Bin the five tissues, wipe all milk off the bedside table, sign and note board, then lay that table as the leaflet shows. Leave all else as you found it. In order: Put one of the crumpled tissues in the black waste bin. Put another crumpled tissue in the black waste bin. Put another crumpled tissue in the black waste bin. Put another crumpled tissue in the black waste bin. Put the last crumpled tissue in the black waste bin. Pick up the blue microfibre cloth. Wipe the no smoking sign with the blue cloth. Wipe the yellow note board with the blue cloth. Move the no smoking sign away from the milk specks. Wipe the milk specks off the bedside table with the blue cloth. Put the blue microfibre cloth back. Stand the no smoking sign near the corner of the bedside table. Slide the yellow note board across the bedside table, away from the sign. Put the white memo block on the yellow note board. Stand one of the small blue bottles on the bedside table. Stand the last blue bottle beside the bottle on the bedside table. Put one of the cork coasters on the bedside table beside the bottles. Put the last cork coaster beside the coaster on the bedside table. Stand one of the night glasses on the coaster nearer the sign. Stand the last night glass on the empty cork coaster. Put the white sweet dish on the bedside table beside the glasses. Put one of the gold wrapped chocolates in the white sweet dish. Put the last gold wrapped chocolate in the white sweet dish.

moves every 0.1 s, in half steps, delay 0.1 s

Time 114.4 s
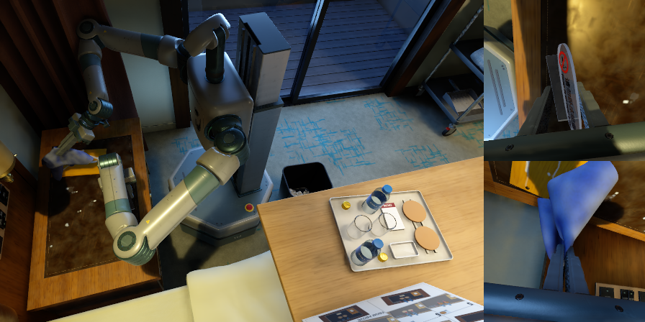C555 R337779438431558456553500415004e365713545 L407814406500600500410500456041e443738330

L508530501
L502514500
hold
hold
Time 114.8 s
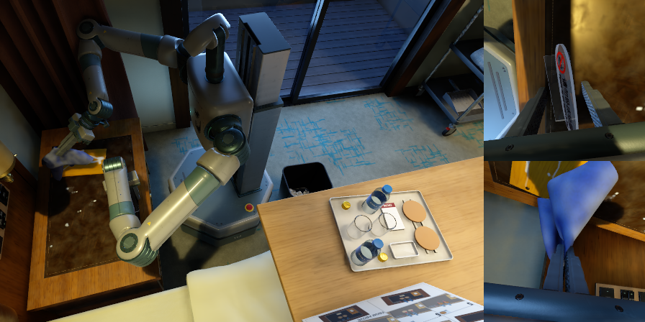C555 R337779438431558456553500415004e365713545 L407818406500600500410500456062e444741330

hold
hold
hold
hold
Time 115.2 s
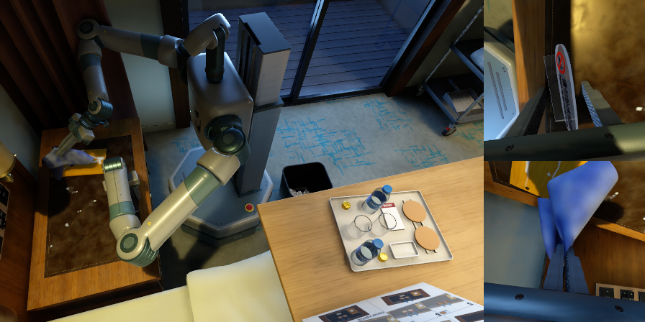C555 R337779438431558456553500415004e365713545 L407818406500600500410500456062e444741330

R500498500500502500500 L502496500
R487508502505508493500 L502476500
R471520501511514482500 L502450500500500500503
R453534502518522469500 L500420500
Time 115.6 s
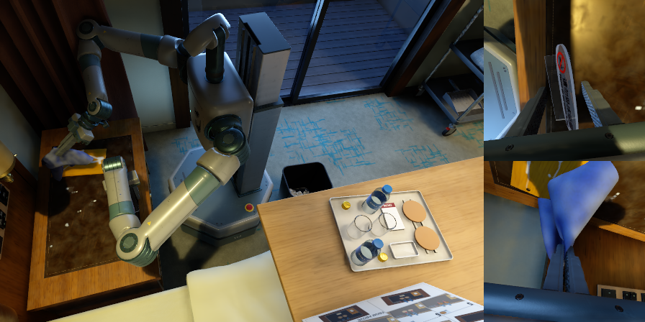C555 R336780438431560459551500414004e365713545 L407816406500600500410500456063e444740330

R442544504524530457500 L500400498502500500512
R436550507523534451500 L500390486506498503500
R436552505521536449500 L501386470511494506526
R440560504519534451500e494498422 L504386446518488511500
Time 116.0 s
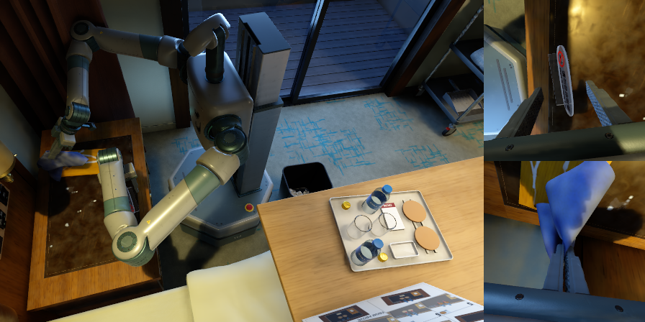C555 R324790439446582481533500406004e363708533 L407797404498600503411500455103e445729326

R449568501514530454500 L503384427526484515524e615444415
R467580500510520469500 L501384413531482518500
R486590501 L500382409533482520500
R498588502501504496500 L500382409531480522500
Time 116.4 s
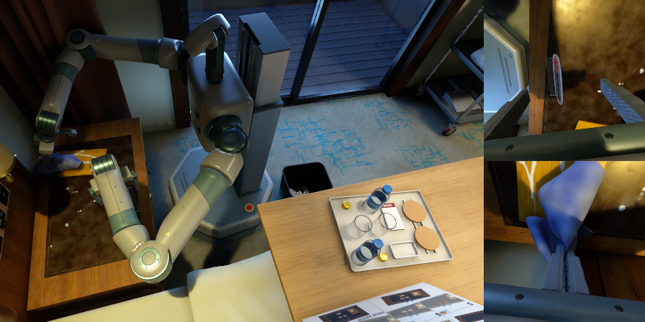C555 R317803439463593493520501402004e362712522 L407777390488597519416500446127e466720311

R502572502 L500384409529480521500
R502542502 L499388414527482521500
L499398423525484521500
L501418439519486518500
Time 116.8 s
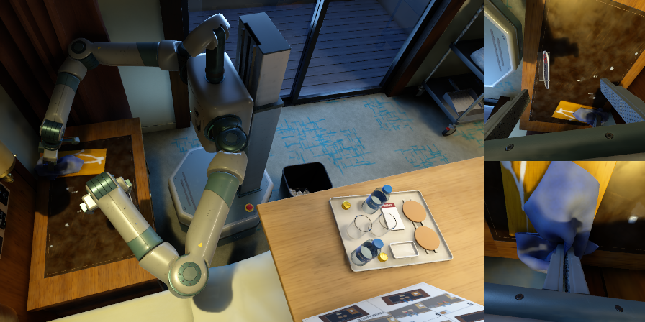C555 R317812440463593493520500402004e362719521 L406758375474591533422500437127e489716302

L500440455514490513500
L498466475509494508500
hold
L500496498
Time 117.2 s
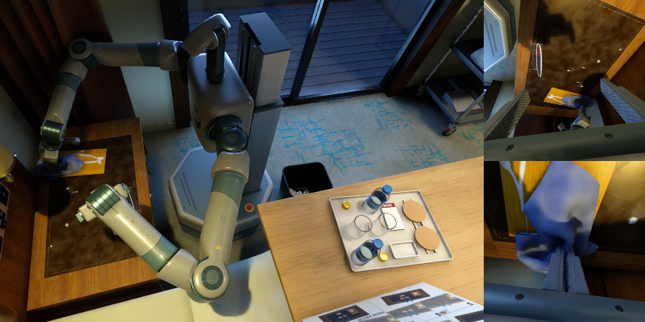C555 R317812440463593493520500402004e362719521 L406750369467586538425500434127e498715301

hold
hold
hold
hold
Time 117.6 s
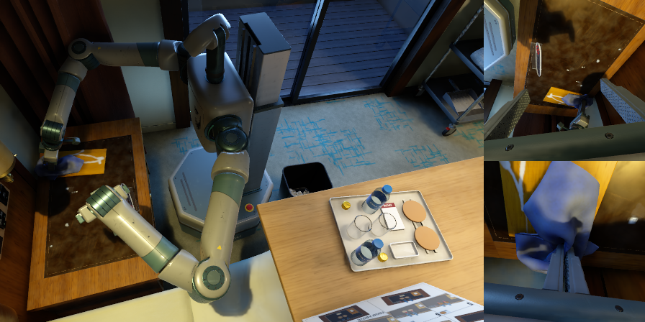C555 R317812440463593493520500402004e362719521 L406750369467586538425500433127e498715301

L499498504
hold
hold
L502498502
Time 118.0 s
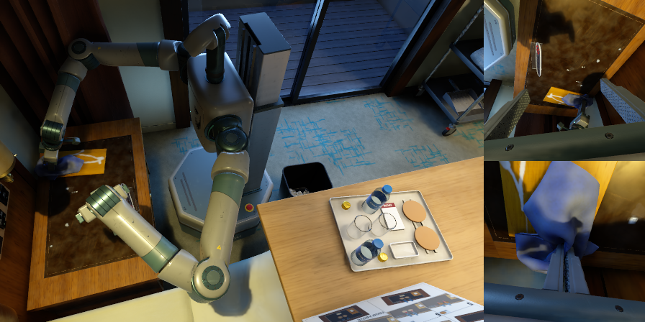C555 R317812440463593493520500402004e362719521 L406750369467586538425500433127e498715301

hold
hold
hold
R500504502
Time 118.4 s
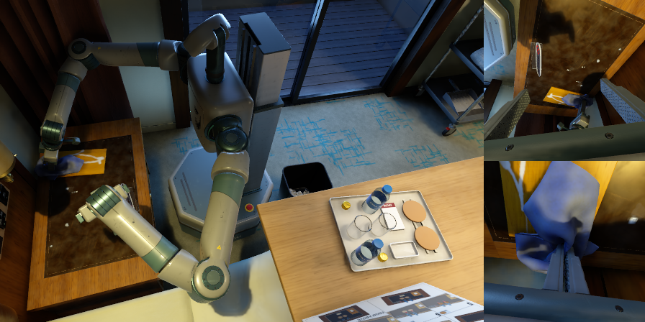C555 R317812440463593493520500402004e362719521 L406750369467586538425500433127e498715301

R502506502
R528508505
R559508510
R589508516
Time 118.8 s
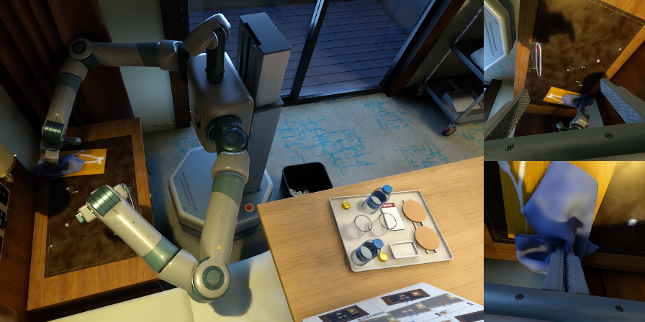C555 R320813440463592493520500402004e362719522 L406751369467586538425500433127e498715301

R600508520
R604508520
R604510520
R604510520
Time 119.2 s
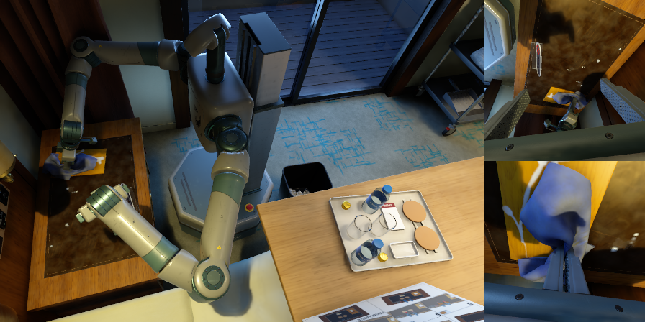C555 R337813442462592492520500402004e362720527 L406750369467586538425500433127e498715301

R606512523
R606512521
R606512521
R606512521
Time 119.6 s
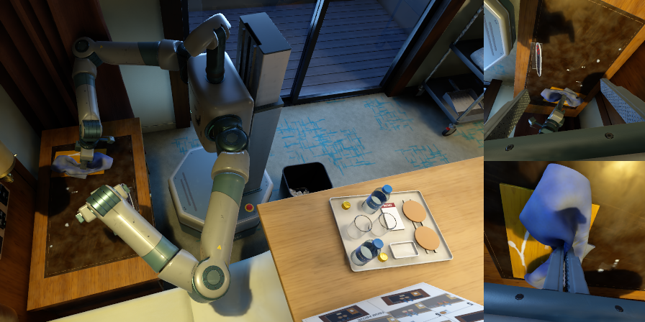C555 R352813444462592492520500402004e363722528 L406750369467586538425500433127e498715301

R604512522
R577512536
R540512550
R486512544
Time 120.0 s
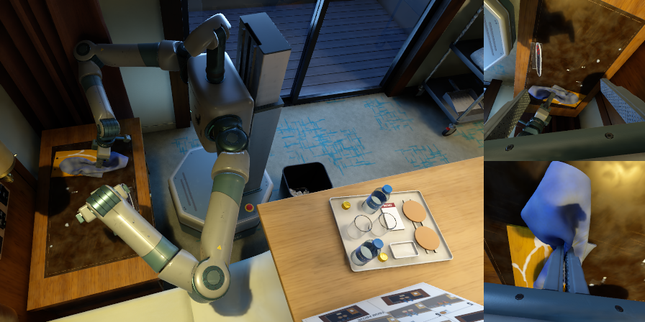C555 R367813448462592492520500402004e363726529 L406751369467586538425500433127e498715301

R443510522
R412510503
R398510492
R394508489
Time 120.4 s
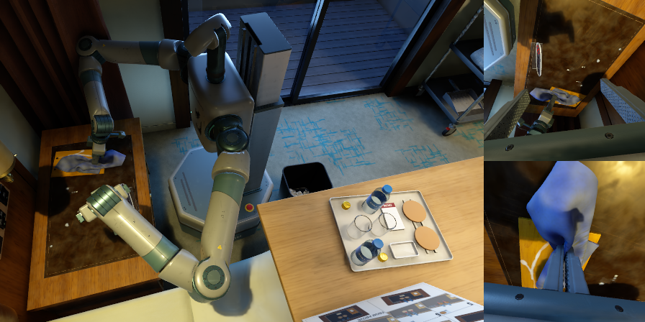C555 R356813450464593493520500402004e364724534 L406750369467586538425500433127e498715301

R395508487
R395508487
R395508487
R397508488
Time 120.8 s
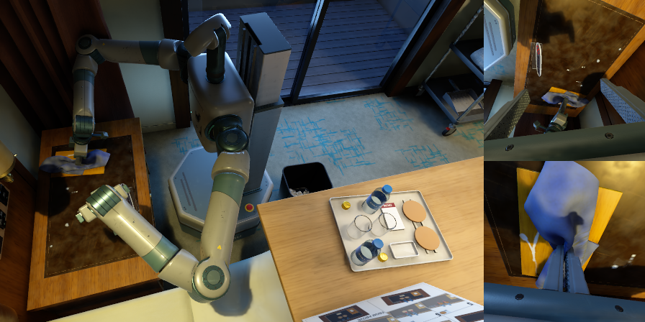C555 R341813449464593493520500402004e364724534 L406750369467586538425500433127e498715301

R397508488
R397508488
R399508488
R419508508
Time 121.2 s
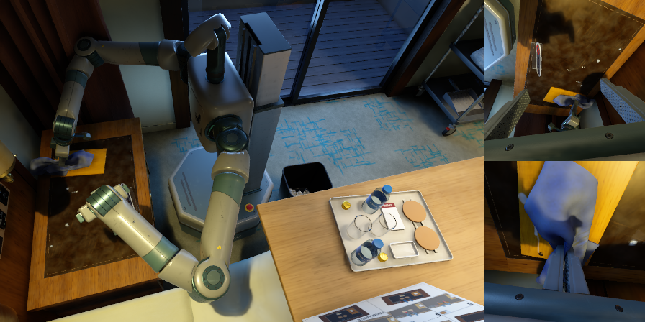C555 R322813446464593493520500402004e363724530 L406750369467586538425500433127e498715301

R451510536
R502510547
R549510543
R586510531
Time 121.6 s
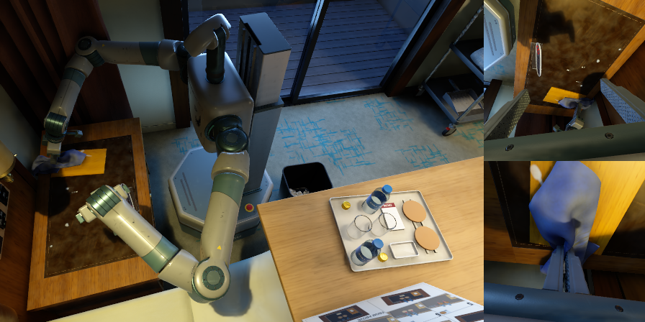C555 R319813451462592492520499402004e364725535 L406750369467586538425500433127e498715301

R601510524
R606512521
R604512520
R578512516
